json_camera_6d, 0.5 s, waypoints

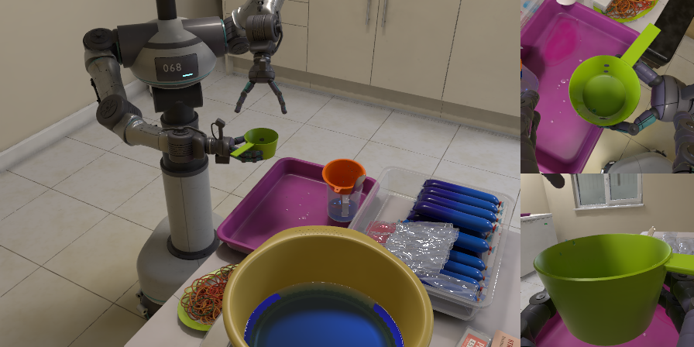R -2 -58 1153, 100 2 -7, -7 55 -83, 59, tips 0 -36 96, 8 36 97, -8 33 97. L 2 -139 1133, -2 100 -2, -100 -2 6, 83, tips 0 50 96, 8 -49 97, -8 -50 97. Camera 755, -2 -83 -56
{"right": {"position": [-0.002, -0.058, 1.153], "rotation": [-0.018, -0.834, -0.552, -0.072, 0.552, -0.831], "gripper": 0.059, "thumb": [0.000, -0.036, 0.096], "index": [0.008, 0.036, 0.097], "middle": [-0.008, 0.033, 0.097]}, "left": {"position": [0.002, -0.139, 1.133], "rotation": [-0.060, -0.023, -0.998, -0.998, -0.021, 0.060], "gripper": 0.083, "thumb": [0.000, 0.050, 0.096], "index": [0.008, -0.049, 0.097], "middle": [-0.008, -0.050, 0.097]}}

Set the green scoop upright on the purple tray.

{"right": {"position": [-0.002, -0.058, 1.153], "rotation": [-0.019, -0.834, -0.551, -0.071, 0.551, -0.831], "gripper": 0.045, "thumb": [0.000, -0.020, 0.096], "index": [0.008, 0.025, 0.097], "middle": [-0.008, 0.022, 0.096]}, "left": {"position": [0.002, -0.073, 1.147], "rotation": [-0.060, -0.023, -0.998, -0.998, -0.020, 0.060], "gripper": 0.083, "thumb": [0.000, 0.050, 0.096], "index": [0.008, -0.049, 0.097], "middle": [-0.008, -0.050, 0.096]}}
